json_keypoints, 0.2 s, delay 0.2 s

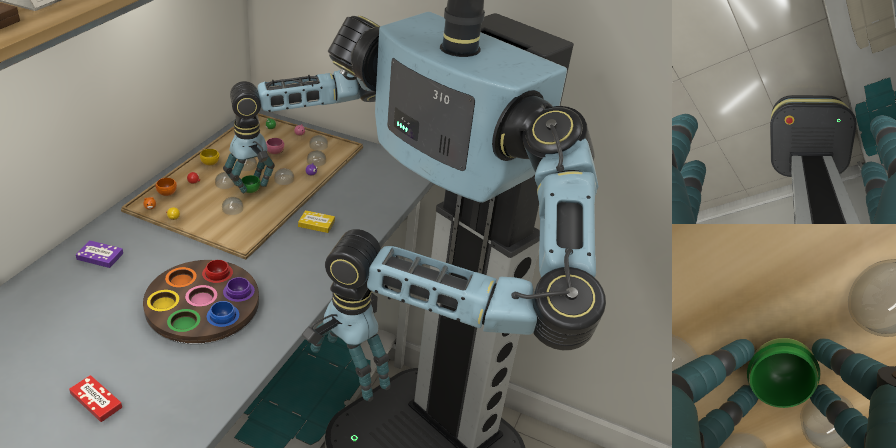R 150 -529 37, 0 0 -100, 99 -13 0, 38, tips 19 -27 131, 19 27 131, -19 27 131, -19 -27 131. L 411 150 135, 0 0 -100, 0 -100 0, 112, tips 19 66 131, 19 -66 131, -19 -66 131, -19 66 131. Base. Camera 986 787 1051, -52 -61 -59, -77 64 2
{"right": {"points": [149.9, -528.2, 156.5, 121.2, -524.7, 36.5, 178.6, -532.3, 36.5], "thumb": [18.7, -27.5, 130.9], "index": [18.6, 26.6, 131.0], "middle": [-18.6, 26.8, 130.8], "ring": [-18.6, -26.9, 130.7]}, "left": {"points": [411.0, 150.0, 255.2, 410.7, 84.2, 135.2, 410.7, 215.9, 135.3], "thumb": [18.6, 66.1, 131.0], "index": [18.6, -66.2, 131.0], "middle": [-18.6, -66.2, 131.0], "ring": [-18.6, 66.2, 131.0]}, "base": [0.0, 0.0, 0.000]}

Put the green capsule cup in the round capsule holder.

{"right": {"points": [149.8, -528.7, 160.0, 131.0, -526.4, 40.0, 168.6, -531.5, 40.0], "thumb": [18.7, -20.5, 129.2], "index": [18.6, 17.4, 129.1], "middle": [-18.6, 17.7, 128.8], "ring": [-18.6, -17.6, 128.9]}, "left": {"points": [410.8, 150.0, 255.2, 410.7, 84.2, 135.3, 410.7, 215.9, 135.2]}}
